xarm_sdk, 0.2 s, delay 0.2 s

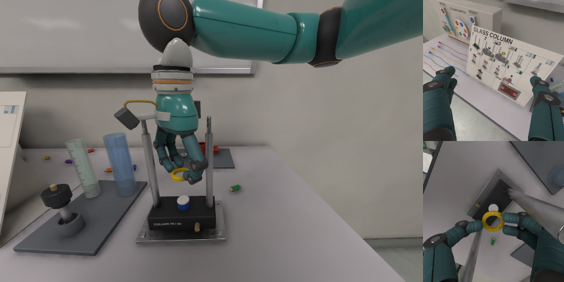R 396 -172 900, 1 0 -100, 100 2 1, 30, tips 0 -25 129, 12 21 131, -12 22 131. L 583 292 1103, 83 -14 -53, -17 -98 -1, 126, tips 0 75 145, 12 -74 147, -12 -74 147. Base. Head -41 21. Camera 178 -61 1058, 71 -61 -36, -65 -76 0
right.set_servo_cartesian([396.2, -171.5, 900.4, 179.6, -0.1, 91.1])
right.set_gripper_position(199)
right.move_thumb(0.0, -25.1, 129.4)
right.move_index(11.5, 21.3, 130.7)
right.move_middle(-11.5, 21.7, 130.7)
left.set_servo_cartesian([582.6, 291.9, 1103.1, -179.0, -57.8, -10.8])
left.set_gripper_position(850)
left.move_thumb(0.0, 75.1, 145.4)
left.move_index(11.5, -74.1, 146.5)
left.move_middle(-11.5, -74.1, 146.5)
base.move(0.0, 0.0, 0.0)
head.move(-40.7, 20.9)

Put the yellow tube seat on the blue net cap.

right.set_servo_cartesian([395.9, -171.4, 893.0, 179.5, -0.1, 91.2])
right.set_gripper_position(98)
right.move_thumb(0.0, -22.2, 128.1)
right.move_index(11.5, 17.3, 128.7)
right.move_middle(-11.5, 17.7, 128.7)
left.set_servo_cartesian([582.5, 292.0, 1103.1, -179.0, -57.8, -10.8])
head.move(-40.6, 20.9)
